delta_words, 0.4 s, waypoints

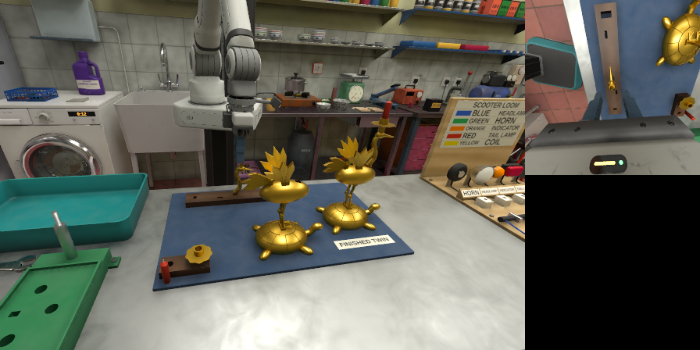R -52 257 621, -4 100 -1, 21 -1 -98, 37. Camera 408, 2 45 89, 100 -5 0

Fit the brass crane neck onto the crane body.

R left 2 down 73 ccw 1 tipleft 1
